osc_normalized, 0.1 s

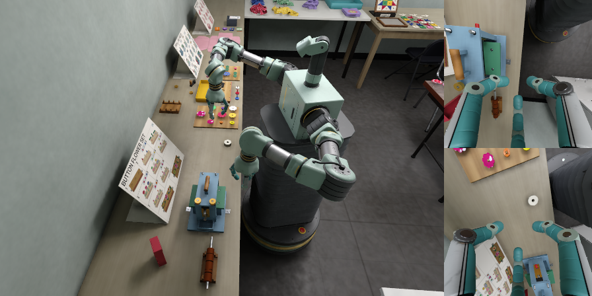R 442 -124 236, 1 -2 -100, -50 87 -2, 57, tips 0 -37 147, 31 18 147, -32 19 147. L 390 331 235, 4 -9 -100, -93 -37 -1, 36, tips 0 26 147, 22 -13 146, -23 -13 147. Base. Camera 570 964 1056, -11 -71 -70, -99 15 0

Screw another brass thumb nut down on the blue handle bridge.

[0.002, 0.000, -0.001, 0.000, 0.000, 0.000, 0.19, 0.000, 0.000, 0.000, 0.000, 0.000, 0.000, 0.000, 0.000, 0.000, 0.002, 0.000, -0.001, 0.000, 0.000, 0.000, 0.50, 0.000, 0.000, 0.000, 0.000, 0.000, 0.000, 0.000, 0.000, 0.000, -0.068, -0.176, 0.073]
